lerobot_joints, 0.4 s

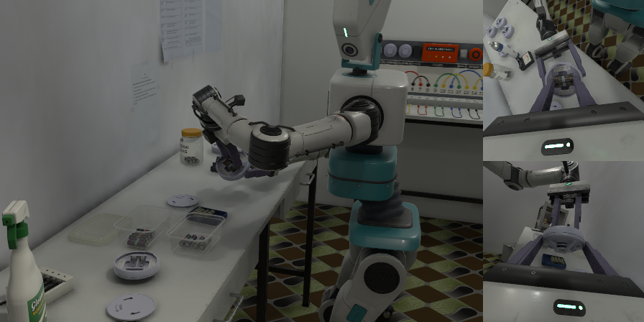R joints 26 33 -62 112 -12 6 -139, 414 107 123, 36 92 14, 91 -38 17, 102. L joints 85 57 -75 107 119 -77 97, 415 128 156, -10 -60 -79, -77 55 -32, 48. Torso joints 368. Base. Camera 0 1657 648, 23 -92 -30, -97 -25 2
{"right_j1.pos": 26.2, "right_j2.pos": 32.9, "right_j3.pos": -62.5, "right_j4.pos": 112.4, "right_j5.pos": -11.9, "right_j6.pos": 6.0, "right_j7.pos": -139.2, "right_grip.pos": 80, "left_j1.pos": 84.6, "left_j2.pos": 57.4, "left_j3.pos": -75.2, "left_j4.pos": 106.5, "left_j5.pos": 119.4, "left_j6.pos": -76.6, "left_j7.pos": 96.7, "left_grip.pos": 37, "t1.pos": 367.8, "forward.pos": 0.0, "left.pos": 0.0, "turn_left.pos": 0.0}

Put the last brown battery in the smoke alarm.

{"right_j1.pos": 26.2, "right_j2.pos": 32.8, "right_j3.pos": -62.4, "right_j4.pos": 112.4, "right_j5.pos": -11.9, "right_j6.pos": 6.1, "right_j7.pos": -139.2, "right_grip.pos": 72, "left_j1.pos": 83.3, "left_j2.pos": 55.5, "left_j3.pos": -76.0, "left_j4.pos": 106.4, "left_j5.pos": 117.6, "left_j6.pos": -74.5, "left_j7.pos": 97.4, "left_grip.pos": 29, "t1.pos": 367.9, "forward.pos": 0.0, "left.pos": 0.1, "turn_left.pos": 0.0}
